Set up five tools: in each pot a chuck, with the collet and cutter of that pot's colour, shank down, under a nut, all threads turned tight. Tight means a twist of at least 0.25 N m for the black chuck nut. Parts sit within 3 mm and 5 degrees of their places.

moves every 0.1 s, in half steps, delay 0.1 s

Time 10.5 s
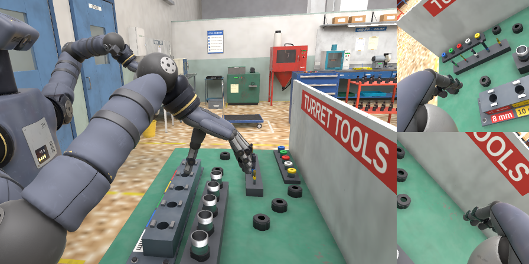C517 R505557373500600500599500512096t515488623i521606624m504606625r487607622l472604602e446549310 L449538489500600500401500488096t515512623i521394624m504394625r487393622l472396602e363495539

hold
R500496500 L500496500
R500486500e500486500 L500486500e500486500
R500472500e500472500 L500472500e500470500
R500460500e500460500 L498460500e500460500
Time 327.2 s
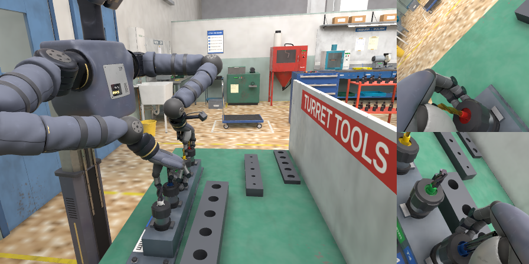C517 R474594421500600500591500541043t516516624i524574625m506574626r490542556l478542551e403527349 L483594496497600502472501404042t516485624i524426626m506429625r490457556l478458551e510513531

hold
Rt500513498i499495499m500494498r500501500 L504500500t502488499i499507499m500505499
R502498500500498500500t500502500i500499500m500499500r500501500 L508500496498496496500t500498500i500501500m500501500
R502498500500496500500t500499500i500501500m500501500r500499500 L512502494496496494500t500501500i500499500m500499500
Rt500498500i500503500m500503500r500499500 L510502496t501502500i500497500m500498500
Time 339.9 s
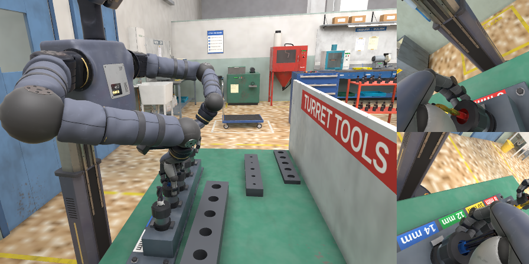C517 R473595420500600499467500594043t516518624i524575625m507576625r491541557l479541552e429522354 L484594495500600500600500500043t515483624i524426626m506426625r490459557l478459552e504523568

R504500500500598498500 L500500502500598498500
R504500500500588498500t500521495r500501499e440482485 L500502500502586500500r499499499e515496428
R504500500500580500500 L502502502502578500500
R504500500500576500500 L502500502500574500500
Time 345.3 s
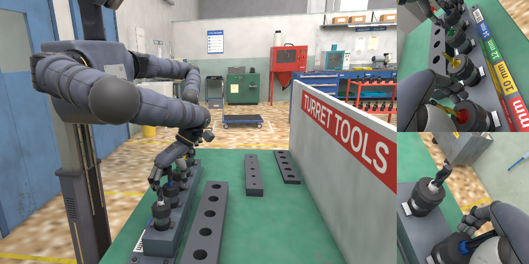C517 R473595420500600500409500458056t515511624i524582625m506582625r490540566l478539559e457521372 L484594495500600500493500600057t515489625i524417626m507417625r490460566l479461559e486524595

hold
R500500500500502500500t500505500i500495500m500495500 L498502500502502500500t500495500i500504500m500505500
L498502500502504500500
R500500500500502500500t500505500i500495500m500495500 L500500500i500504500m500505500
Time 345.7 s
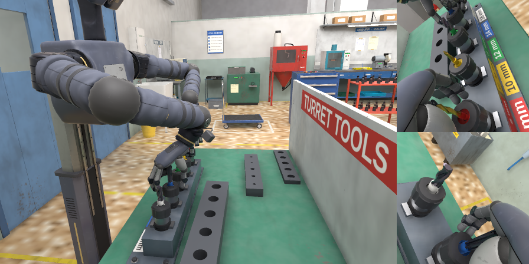C517 R473595420500600500409500458054t515512624i524581625m506581625r490540566l478539559e457521372 L484594494500600500492500600055t515488625i524418626m507418625r490460566l479461559e486524595

Rt500504500i500495500m500495500 Lt500501500i500505500m500505500
Rt500504500i500495500m500499500 Lt500501500i500505500m500505500
R500500500500502500500t500502500i500499500m500499500 Li500506500m500505500
R500500500500506500500t501510498i499496499m500495498r500500498l501500498 L500500500500506500500i500501500m500501500
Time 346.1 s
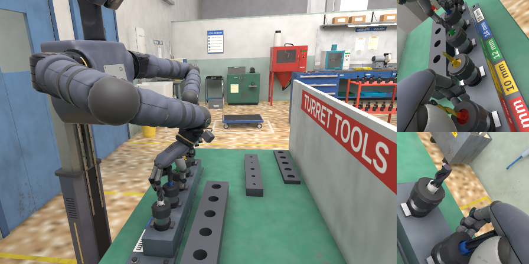C517 R473595420500600500409500459045t515516625i524576625m506577626r490540566l478539559e457521372 L484594494500600500494500600047t515486625i524424626m507424626r490460566l479461559e486524595

R500500500500514500500t502518497i499493499m500491498r500500497 L500500502500516500500t500492499i500504499m500504499r500500499
R500500500500534500500t502520496i499491498m500490497l501500497 L500500502500534500500t501484497i499507498m499507497r500500497l500500498
R500500500500552500500t502521496i499490498m499489497r500500497 L498500500500550500500t501479496i499511497m499510496l501500497
R500500500500564500500r500500497l501500497e474502476 L498500500500564500500i499511498r500500497
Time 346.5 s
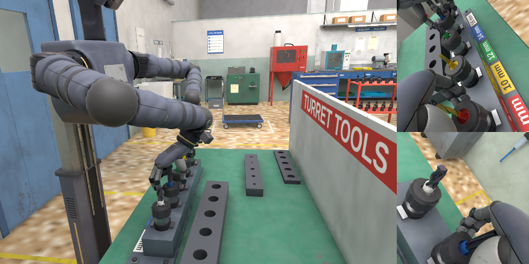C517 R473595420500600500404500471043t515518624i524576625m507577625r490540563l479539557e455522371 L484595495500600500507500600044t516484624i524425625m506425626r490460565l479461559e488522594

R500500502500572500500t502520496 L500500500500570500500t500480497i499512498m500511497r500500497l501499497
R500500502500578500500r500500497l500500498 L500500500500578500500r500500497
R500500502500588498500l500500498e446506460 L500500502500590500500r500500497l500500498
R500500502500596498500 L500500502500598500500r500499497l500500498
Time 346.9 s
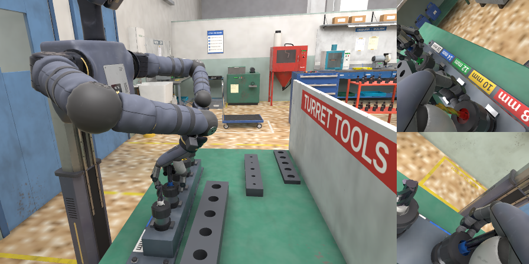C517 R473595420500600500403500523043t515518624i524575625m506576625r490540560l479539554e448523365 L484595494500600501554499584043t516483624i524425625m506426625r490460561l479460555e494519587

R502500502502600500500r500501498l500501498e426500455 L500500502500600500500
R502500502502602500500 L500500502500600500500
R502500502500602500500e420488461 L500502502500600500500r500499498l500499498
R502500502500600500500t500520496m500489498r499501499l500501499 L500502502500600500500
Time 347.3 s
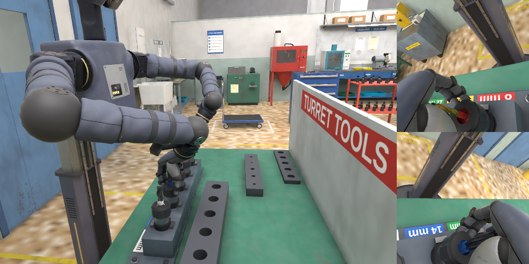C517 R473595420500600500443500582043t516518624i524575625m506576625r490540558l479540552e433523356 L484595495500600500597500526043t515483624i524426625m506426625r490459558l479460553e503522571

R504500502500600498500 L500500502500600500500e527496412
R504500502500596498500 L502500502500596500500t501480496r499499499l500499499
R504500500500588498500r500502499l500501499 L502502502500586500500
R504502500500580500500 L502502502500578500500e509492438
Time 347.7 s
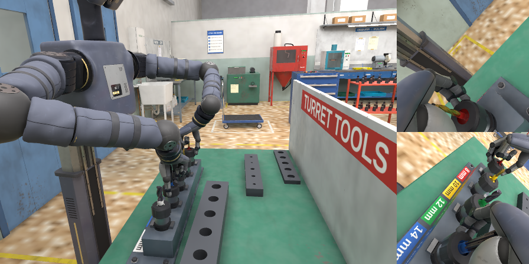C517 R473595420500600499513501599043t516518624i524575625m506576625r490541557l478541551e416520349 L484595495500600500589500455043t515484624i524426625m506426625r490458557l478459551e508522554

R504502500500574500500 L502500502502574500500
R504502500502570500500e460516496 L502502500502570500500
R504502500500570500500e462538500 L502502500500568500500
R504500500500568500500 L502500500500578500500e504482458
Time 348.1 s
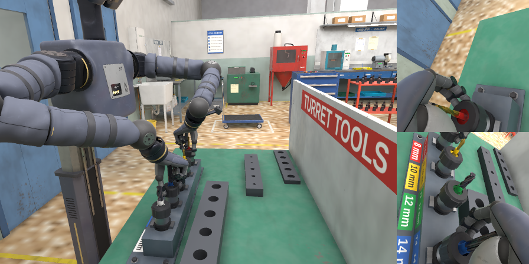C517 R473595420500600500564500577043t516517624i524575625m506575625r490543556l478542551e406520348 L484595495500600500551500414043t514484624i524426625m506426625r490458556l478459551e510520542

R504500498500564500500 L502502500500590500500
R506500498500544498500 L502502500500586500500e502460454
R506500498498520498500e498518504 L502500500500570500500e502452458
L502502500500544500500
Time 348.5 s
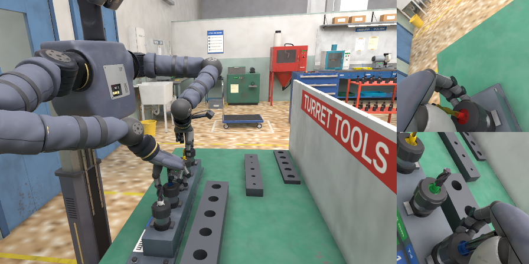C517 R473595421500600500590500544043t515517624i524575625m506575625r490543556l478542551e403526349 L484595495500600500492500400043t515484624i524426625m506426625r490458556l478459551e510515533

R504500498500500500500
L502500500500502500500
hold
hold
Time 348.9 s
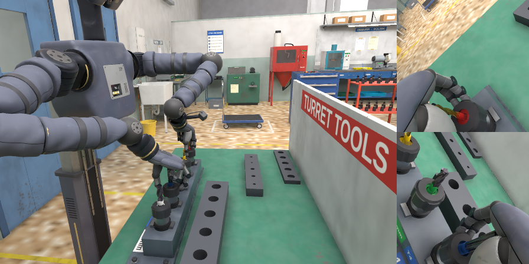C517 R473595421500600500591500542043t515517624i524574625m506575625r490543556l478542551e402528349 L484595495500600500473500404043t515484624i524426625m506426625r490458556l478459551e510511530

hold
hold
Rt499521496i499491499 L504502498
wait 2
Rt499519496i499492498m500491497 Lt503481497i498510498m501509498r500499500
R504500498500498500500t500509499i500497500m500496499 L504500498500498500500t501492499i499505499m500504499
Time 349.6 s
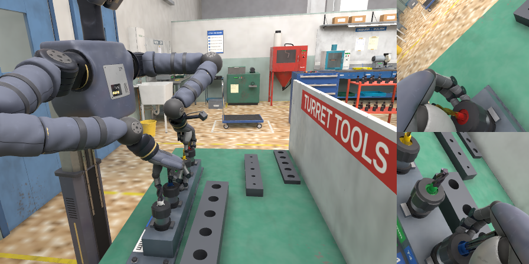C517 R473595421500600500591500542043t515517624i524574625m506575625r490543556l478542551e402528349 L484595495500600500473500404043t514484624i524426625m506426625r490458556l478459551e510511530

R504500498500496500500t501500500i500501500m500501500 Lt500501500i500499500m499500500r500501500
Rt500499500i500502500m500502500 L504502498500496500500t500502500i500498500m500499500r500501500
R504502498498490500500t500498500i500503500m500503500 L502502498500490500500t501503500i500497500m500497500
R502502500498480500500t499497500i500504500m500504500 L500500500500482500500t501504500i500496500m501496500
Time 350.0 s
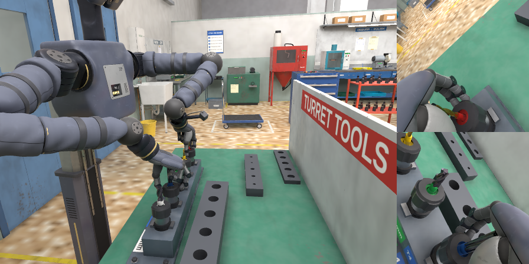C517 R474595421500600500590500543046t516514625i524575625m506576625r490543556l478542551e402527349 L485595495500600500475500403046t513486624i524425625m505425625r490458556l478459551e510511530

R500502500500462502500t499496500i500506500m500506500r500499502l500499501 L500500500500464500500i500494500m500494500r500501502l500501502
R498500500500446502500m500504500r500498506l501498505 L500500500500446500500m501495500r500501506l501502505
R500500500500436500500t500499500r500499505l500498504e520478498 L500500500500436500500l500501504
R500500502500432500500t500501500r500499503l501498504 L500500502500432500500t501500500
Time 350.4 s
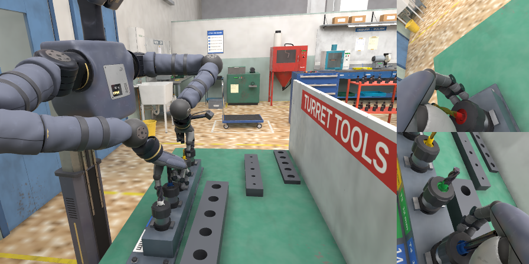C517 R474595420499600499576501565056t515510625i524581625m506582625r490542558l478541552e403525348 L485595495500600500501500400056t514489624i524419625m506418625r490459559l478460553e511513533

R502500500500428500500r500500502l501499504 L500500502500430500500r500500502l501501503e500508536
R500500502502420500500r500500502l501500504 L500500500498424500500r500500502
R498498502502414500500r500500502 L500500500498416500500r500500502l501501503
R498498502502406500500r500500502l500500502 L498500502500408502500r500500502e495510564
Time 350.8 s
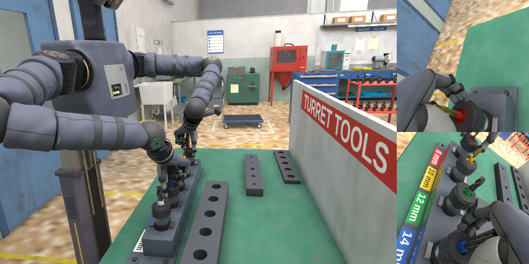C517 R474595420500600499532501595056t515511625i524582625m506582625r490541562l479539558e411523349 L485595495501600500552500414057t515489624i524418625m506417625r490460563l479461557e511516540

R500498502500398500500r500500502e582512523 L500500500500402502500r500500502
R500498502500392500500r500500502 L502500500500396500500l500500501
R500500502500390500500 L500500500500394500500
R498500502498390500500r500499501e590506543 L498500502498394500500e469504596
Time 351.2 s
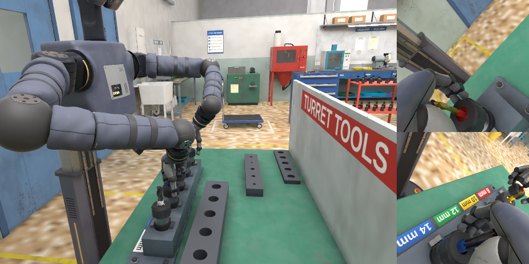C517 R474595420501600500460500592056t515511625i524582625m506582625r490541565l479539560e427526354 L485595494500600501596500471057t515489624i524418625m506417625r490460565l479461559e508518556

R498500500498392500500 L500500502498394500500
R498500498498392500500e580488549 L500498500498394500500e461494592
R498502498498390500500 L500500500500394500500
R500500498498404500500e558484542 L500498500500400500500
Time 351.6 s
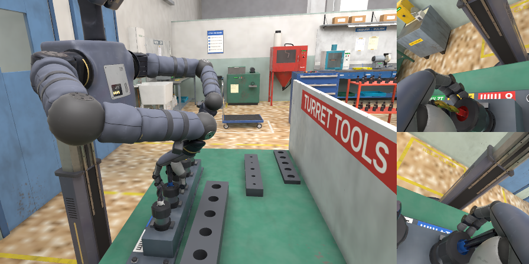C517 R473595421500600501406500535056t515511625i524582625m506582625r490540566l479539560e444526363 L485595495500600500588500548057t515489624i524418625m506417625r490459566l479461559e501518576

R500500498498430500500 L498500500498414500500
R500500498498450500500 L498500500498424498500
R498502498498466500500 L498498498500428500500
L498498498500434502500
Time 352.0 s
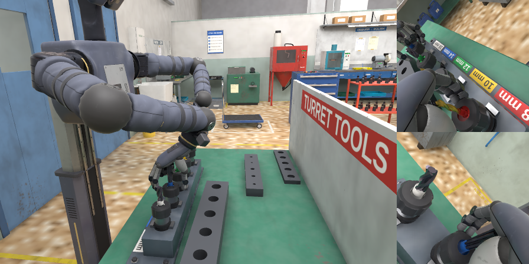C517 R474595420500600500402500479056t515511625i524582625m506582625r490540566l479539560e453524370 L485595495500600500539500592057t515489624i524418625m506417625r490459566l479461559e493516588

R500500500 L498500498500452500500
L500500500500478500500
L500500500500494500500
hold
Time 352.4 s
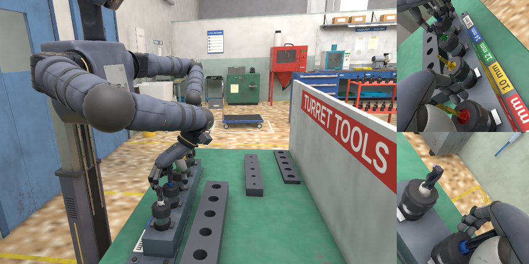C517 R473595420500600500404500473056t515511625i524582625m506582625r490540566l479539560e454524371 L484595494500600500506500600057t515489624i524418625m506417625r490459566l479461559e490518593

hold
hold
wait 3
L498498500
hold
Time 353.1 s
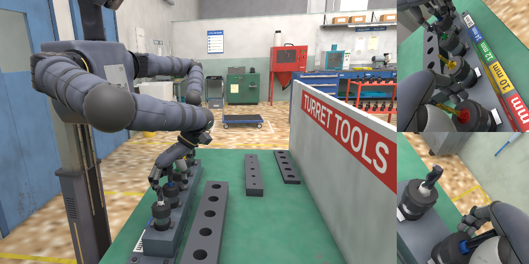C517 R474595420500600500404500473056t515511625i524582625m506582625r490540566l479539560e454524371 L485595494500600500505500600057t515489624i524418625m506417625r490459566l479461559e490518593

hold
Ri500499500m500499500 Lt500499500i500501500m500501500
Rt500505500i500495500m500495500 L500500500500502500500t500495500i500505500m500505500e504492496
R500500500500502500500
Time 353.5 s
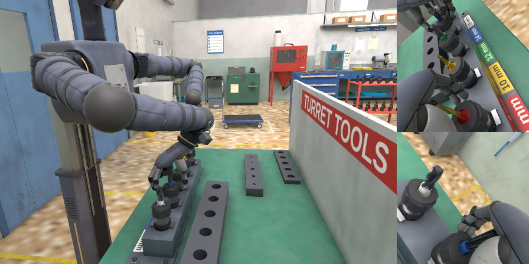C517 R473595420500600500404500473055t515511625i524582625m506582625r490540566l479539560e454524371 L484595494500600500506500600056t515489624i524418625m506418625r490459566l479461559e489518593

Ri500495500m500495500 L500500500500502500500t500495500i500505500m500505500
Rt500504500i500495500m500495500 Lt500501500i500505500m500505500
R500500500t500504500i500499500m500499500 L500500500t500501500i500505500m500505500
R500500500500502500500t500501500m500499500 Li501500500m500505500
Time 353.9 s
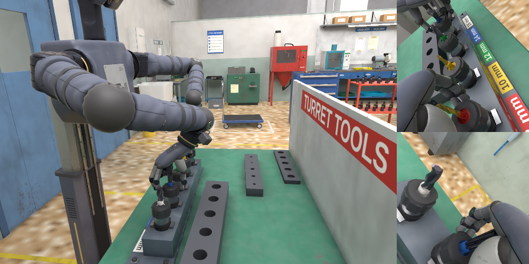C517 R473595420500600500403500474046t515516625i524576625m506577626r490540566l479539560e454524371 L484595494500600500507500600047t515486624i524424625m506424626r490459566l479461559e490517592

R500500500500506500500t501508499i499496500m500496499r500500499l500500499 L500500500500506500500t500498500i500501500m500501500
R500500500500516500500t501515497i499492499m500491498r500500497l501500497 L500500502500516500500t501491499i499504499m500504498r500500499l500499499
R500500500500534500500t502520496i499490498m500489497 L500500502500534500500t501483498i499508499m500507498r500500497l501499498
R500500500500552500500r500500497l501501497 L498502500500552500500t501480497i499511498m500510497l501499497
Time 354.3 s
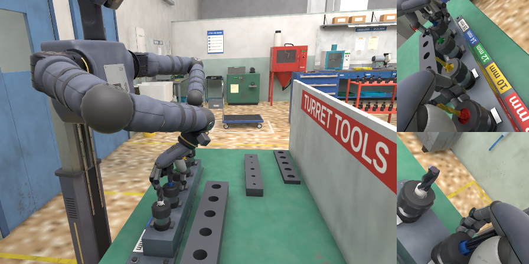C517 R473595420500600499402500482043t515517624i524576625m506576626r490540564l479539558e453524370 L485595494500600500515500599044t515484624i524424625m506426625r490459565l478461559e491516592

R500500500502566498500t502521496i499489498m499488497r500500497l501500497 L500502500502566500500r500500497e522506474
R500500502502576498500 L498500502500576500500t501480496i499513498m499511497r500500497l500500498
R500500502500584500500r500500497l500500498e450500462 L498500502500584500500l500500498
R502500502500592500500m500489497r500500497l500500498 L500502502500594500500r500500497l500500498
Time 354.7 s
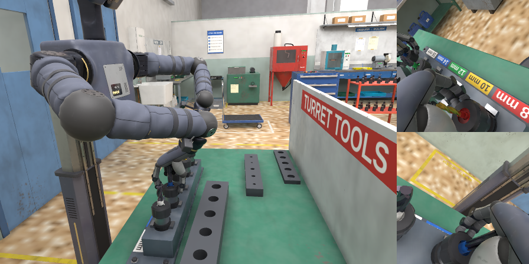C517 R473595420500600500406500533042t515518624i524575625m506575625r490540561l479539555e446526364 L484595494500600500561500579043t515483624i524425625m506427625r490459561l479460556e495516586

R502500502500598500500 L500502502500600500500m500511497l500499498
R502500502500600500500i498489498r500501498l500501498e422496459 L500502502500600500500e539508420
R502500502500600500500 L500502504500600500500t501481496r500499497l500499498
R502500502500600498500 L502502504500602500500e531498412
